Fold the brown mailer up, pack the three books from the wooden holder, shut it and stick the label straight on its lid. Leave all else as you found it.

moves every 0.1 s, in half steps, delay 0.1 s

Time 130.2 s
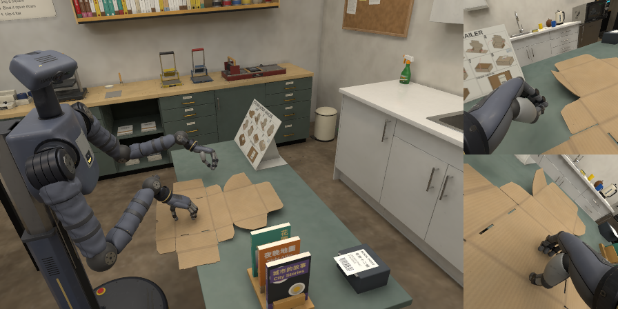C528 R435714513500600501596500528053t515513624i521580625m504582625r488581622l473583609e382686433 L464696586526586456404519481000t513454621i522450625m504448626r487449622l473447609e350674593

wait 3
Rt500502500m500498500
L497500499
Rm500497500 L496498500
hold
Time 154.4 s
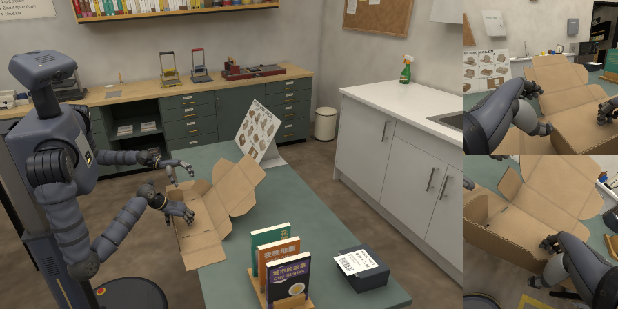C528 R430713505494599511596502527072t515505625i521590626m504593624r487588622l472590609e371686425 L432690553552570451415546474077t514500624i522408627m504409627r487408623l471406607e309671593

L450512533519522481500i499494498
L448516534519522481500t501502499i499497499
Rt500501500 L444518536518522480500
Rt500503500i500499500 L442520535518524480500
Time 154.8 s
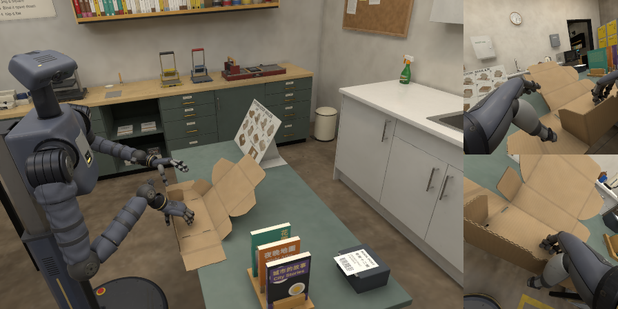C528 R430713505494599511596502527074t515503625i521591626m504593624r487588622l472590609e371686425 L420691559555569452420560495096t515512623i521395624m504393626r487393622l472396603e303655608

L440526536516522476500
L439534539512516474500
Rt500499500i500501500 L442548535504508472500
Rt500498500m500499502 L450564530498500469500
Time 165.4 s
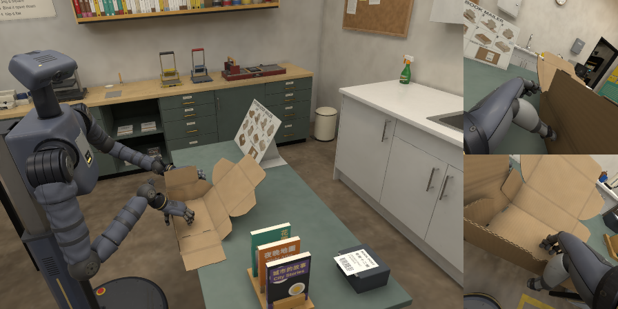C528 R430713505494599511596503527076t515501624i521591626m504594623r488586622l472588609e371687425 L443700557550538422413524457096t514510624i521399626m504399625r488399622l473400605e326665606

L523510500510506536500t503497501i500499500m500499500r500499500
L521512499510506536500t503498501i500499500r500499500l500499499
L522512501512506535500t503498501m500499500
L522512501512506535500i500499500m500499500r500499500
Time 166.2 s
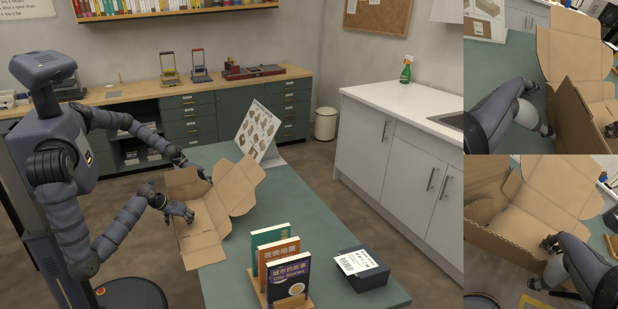C528 R430713505494599511596503527076t515501624i521591626m504594623r488586622l472588609e371687425 L450706558514566426408482466096t515510624i521398626m504397626r487396622l472399604e353641621

L519506489502528515500e550486486
L512500486497528502500t501497501r500502500l500499500e522508487
L500490484495518487500t500497501i500499500m500502500
L489486486491508477500t500495501i500501499m500504500r500504500l500503502
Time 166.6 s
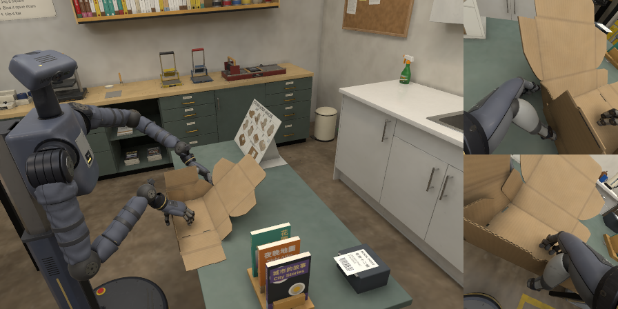C528 R430713505494599511596503527076t515501624i521591626m504593623r488586622l472588609e371687425 L451706555495567426404475484096t515509624i521400626m504396626r488397622l472398604e364637619

L482486485481504476500i501500500m500504500l500501501
L480492486476502479500t502491502i501501500m500501500r500503500l500503501
L483496487475502485500t503480502i500507502m500503500
L484498489478502490500t503468501i500515503m500506501
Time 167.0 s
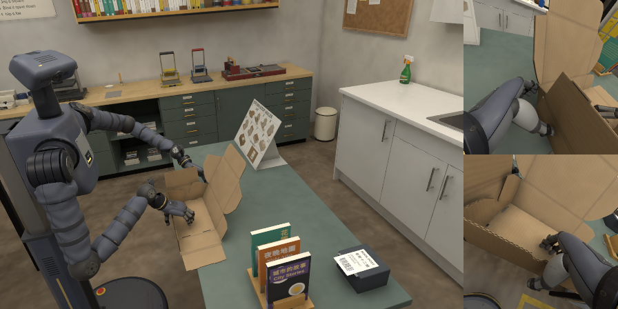C528 R430713505494599511596503527076t515501624i521591626m504593623r488586622l472588609e371687425 L448703553502557418401489489086t513500625i520400626m504400625r488400622l473401605e355644619

L487498489485502495500t503471500i500515503m500506501
L489498490490502499500t503478497i500514501m500507500r500504500l500502502
L491496489492502507500t504483496m500506499
L492492486494502517500t506475491i500521496m500521497r500507500l500505503
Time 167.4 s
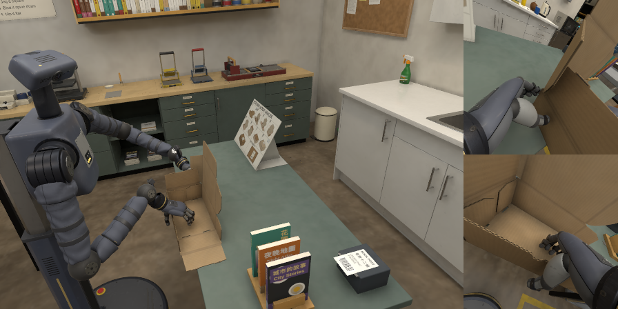C528 R430713505494599511596503527076t515501624i521591626m504594623r488586622l472588609e371687425 L445702552502548412401491492054t511478626i520411628m504408626r488403622l472402606e349651616

L496486489494502525500t506484494i501521496m500516498r500513500l500512503
L501484490491500528500t506492497i501515498m500511499r500514500l500511503
L503484489490496527500t507507502i501503500m500499500r500504500l499502500
L503486489490494522500t507514503i500500499m500500501r500503500l499501499e517476509
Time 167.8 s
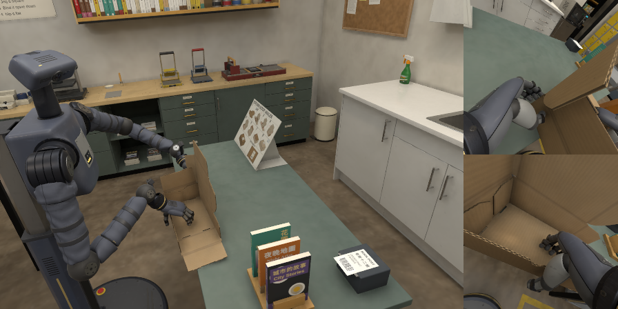C528 R430713505495599511596502527077t514500624i521591626m504592623r487586622l472588609e371687425 L444699551494544410404474494032t508468621i521421626m504419625r488417622l473417611e352646618

L502486487489494521500t505527503i500489500m500492501r500493500l500494498
L502490487490494515500t505536501i500483499m500484500r500486500l500488496
L500496488493494509500t508532499i500482499m500482499r500486500l499482494
L501500495t510526496i500489500m500487499r500489500
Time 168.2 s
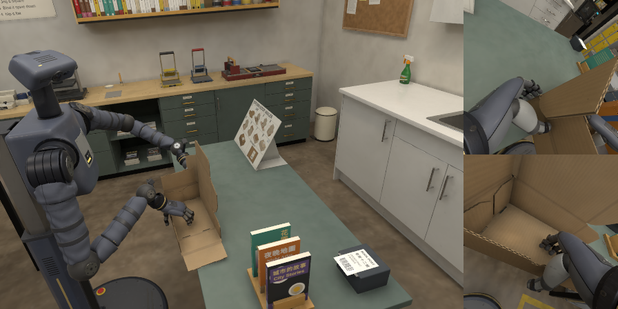C528 R430713505494599511596503527077t515500624i521591626m504592623r488586622l472588609e371687425 L444696550492537407408462492078t510499624i521407625m504406626r488406622l474410609e355643619

Lt509516496m500496499r500494499
L503502501501500502500m500501500
Lt503501500i500501500
Lt501497502i500502500r500501500
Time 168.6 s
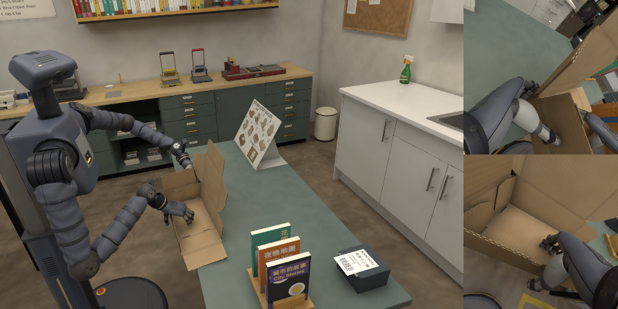C528 R430713505494599511596503527077t515500624i521591626m504592623r488586622l472588609e371687425 L443696549493537407408461492096t519520620i521399626m504398625r487398621l473402605e355642620

L503502498501496502500t499495502i500499500m500500501r500499501l499497498
L504498495502488508500t497494502i500501500m500502500r500504501l499500500
L504494491506482510500t496488504i500504501m500503501r500507500l500502501
L505496490510482508500t498487504i500505501m500504500r500501500
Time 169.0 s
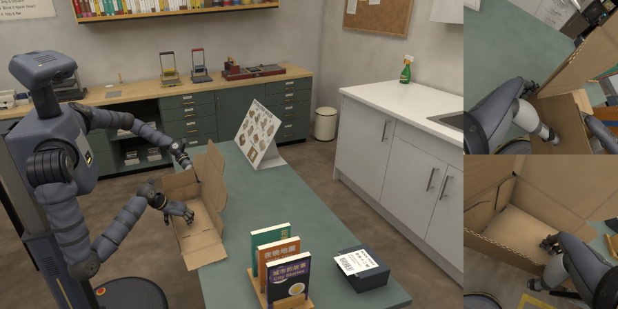C528 R430713505493599511596503527077t515500624i521591626m504592623r488586622l472588609e371687425 L444696549497538407410458486096t516517621i521400626m504398625r487398622l472403606e355641620

L505498492509484504500t500484504i500505501m500504500r500502500
L503504493510486501500i500502501m500501500r500499501l499495497e520462506
L504504491510486501500t502489503i500502500m500502500r500502501l500501500
L503504486509488499500i500503499m500504500l500503501
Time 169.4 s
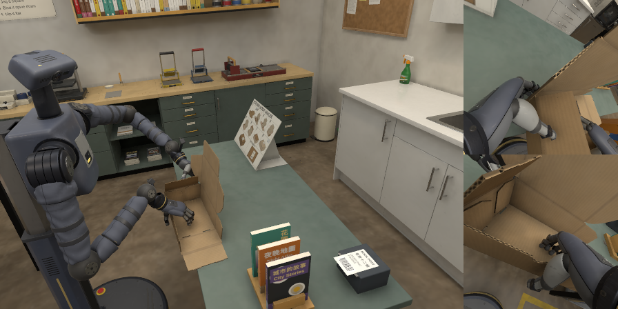C528 R430713505493599511596504527076t515501624i521591626m504592623r487586622l472588609e371687426 L444695547506544410413458473091t514508624i521403627m504401625r487398622l473403606e359632623

L503504486510488494500t501495501i500502499m500503500r500501500
L503506486512484493500t502497501i500500499l499500500
L504508488512482493500t502499501i500499500m500502500
L504514488516480488500l499497499
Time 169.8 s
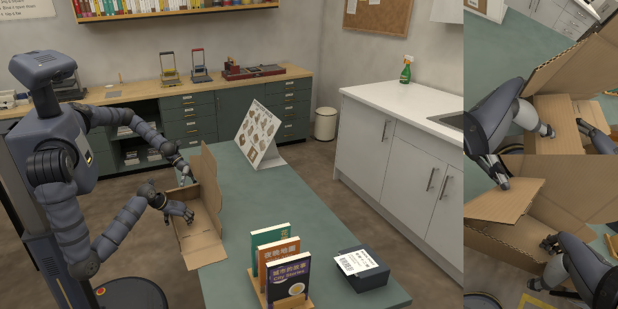C528 R430713505493599511596503527076t515501624i521591626m504592623r487586622l472588609e371686425 L444696545516550415415463462088t514507625i521406626m504402625r487398622l473409609e356635622

L502518487522480482500i500498500m501500500r500502500l499493497
L498520489525482480500t499496500m500499500r500504500
L498520492526484482500r500503500l499494498
L499518498525480492500t498490502i500504500m500503500
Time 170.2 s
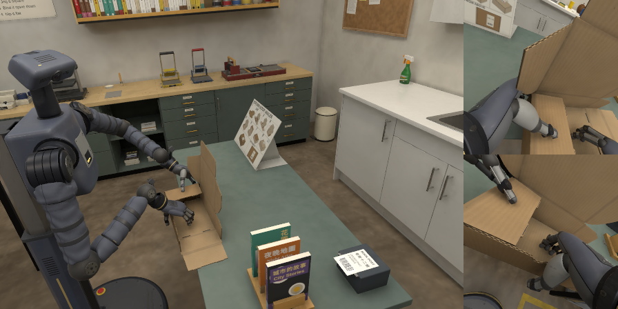C528 R430713505493599511596503527076t515501624i521591626m504592623r488586622l472588609e371686425 L444698543532559426417480448089t518507624i521404626m504403625r487401622l473406607e349649617

L500514507523472503500t497484503i500507501m500504500r500502500
L500512512519466508500t497487502i500505500m500503500
L501510513520464509500t496501499i500498499m500498500e516532472
L500510512519468512500t495504498i500494499
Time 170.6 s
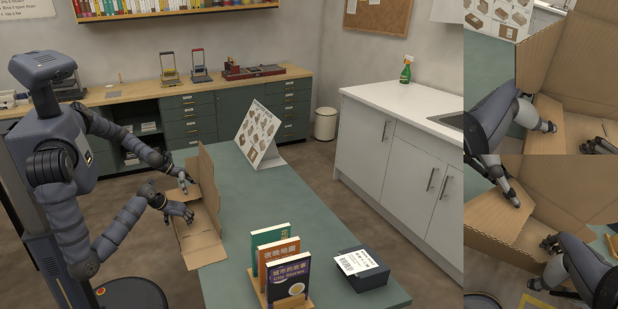C528 R430713505493599511596503527076t515501624i521591626m504593624r488586622l472588609e371686425 L444700545544569443429488431077t519499626i521409626m504405625r487403622l472402606e348657612

L500510512518470515500i500497499m500501500r500503500l500499500
L499512505516476516500t496498500i500503500m500502500l500503501
L498512504515482514500t497488502i500509501m500504500r500505500l501505502
L498514501513488513500t498477502i499514501m500507500r500503500
